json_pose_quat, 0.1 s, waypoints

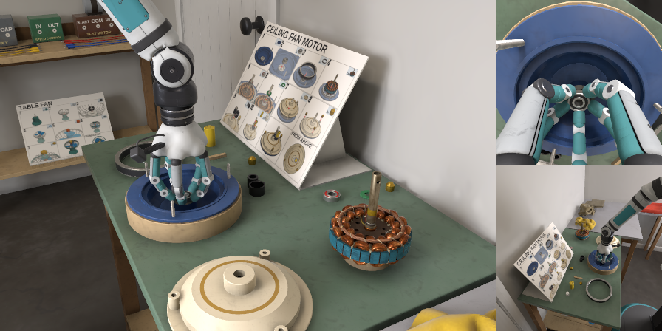R 479 -212 38, -1 -1 -100, 53 85 -1, 26, tips 0 -22 146, 20 -7 146, 12 17 146, -13 17 146, -21 -7 146. Base. Camera 192 -973 511, 44 77 -46, 87 -50 -1
{"arm": {"position": [0.479, -0.212, 0.038], "rotation": [0.002, -0.276, -0.961, 0.007], "gripper": 0.026, "thumb": [0.000, -0.022, 0.146], "index": [0.020, -0.007, 0.146], "middle": [0.012, 0.017, 0.146], "ring": [-0.013, 0.017, 0.146], "little": [-0.021, -0.007, 0.146]}, "base": [0.000, 0.000, 0.000]}

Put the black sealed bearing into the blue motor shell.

{"arm": {"rotation": [0.004, -0.276, -0.961, 0.002], "gripper": 0.030, "thumb": [0.000, -0.023, 0.147], "index": [0.022, -0.007, 0.146], "middle": [0.014, 0.018, 0.146], "ring": [-0.014, 0.019, 0.146], "little": [-0.023, -0.007, 0.147]}}
